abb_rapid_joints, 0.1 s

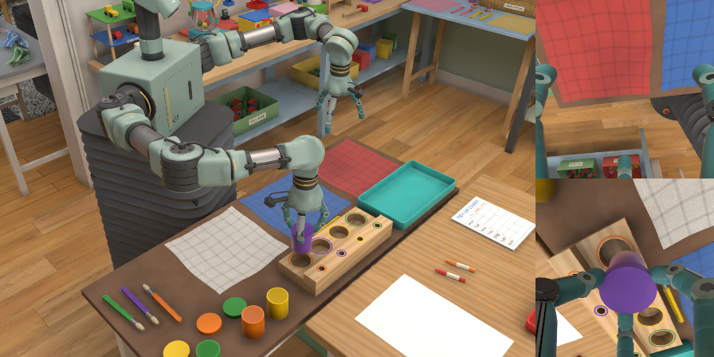R joints 97 35 -98 80 -117 106 90, 580 -228 123, 0 0 -100, -19 98 0, 52, tips 0 -31 146, 32 19 146, -29 18 146. L joints 105 41 -94 94 -117 116 -76, 520 232 202, 0 0 -100, 0 -100 0, 142, tips 0 82 147, 71 -41 147, -71 -41 147. Torso joints 260. Base. Camera 898 -1179 1009, -32 74 -59, 92 39 -1
T_ROB_R: MoveAbsJ [97.4,34.8,-98.2,79.7,-116.8,105.5,89.9], vmax, fine, tool0;
T_ROB_R: g_MoveTo 51.5;
T_ROB_R: Set_thumb [0.0,-31.0,145.8];
T_ROB_R: Set_index [31.6,18.7,146.2];
T_ROB_R: Set_middle [-28.6,17.6,145.6];
T_ROB_L: MoveAbsJ [105.4,41.3,-94.4,94.3,-117.1,116.4,-75.9], vmax, fine, tool0;
T_ROB_L: g_MoveTo 142.1;
T_ROB_L: Set_thumb [0.0,82.0,146.6];
T_ROB_L: Set_index [71.1,-41.0,146.5];
T_ROB_L: Set_middle [-71.1,-41.0,146.5];
Set_torso [260.5];
Set_base [0.0,0.0,0.0];

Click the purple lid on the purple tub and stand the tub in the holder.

T_ROB_R: MoveAbsJ [97.4,34.7,-98.2,79.5,-116.7,105.6,89.7], vmax, fine, tool0;
T_ROB_R: g_MoveTo 36.8;
T_ROB_R: Set_thumb [1.0,-8.9,136.8];
T_ROB_R: Set_index [-1.4,1.7,130.2];
T_ROB_R: Set_middle [0.4,1.6,130.6];
T_ROB_L: MoveAbsJ [105.4,41.3,-94.4,94.1,-117.1,116.4,-76.0], vmax, fine, tool0;
Set_base [1.8,2.9,0.0];
